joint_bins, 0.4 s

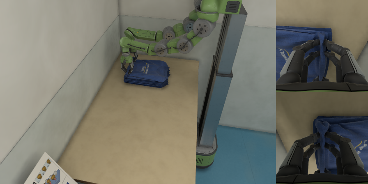R joints -4 23 26 46 137 124 -38, 588 -160 94, -7 0 -100, -100 1 7, 3, tips 17 -8 145, 18 11 146, -18 11 146, -18 -8 146. L joints -19 34 21 36 143 116 -20, 590 16 94, -8 0 -100, 100 -1 -8, 3, tips 19 8 145, 18 -11 145, -18 -9 146, -18 11 146. Torso joints 782. Base. Camera 242 1592 1130, 13 -78 -61, -99 -17 1

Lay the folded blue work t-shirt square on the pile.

129 140 118 119 134 119 132 1 128 128 128 128 128 128 128 128 128 128 128 128 129 146 112 115 134 116 134 0 128 128 128 128 128 128 128 128 128 128 128 128 128 128 128 128
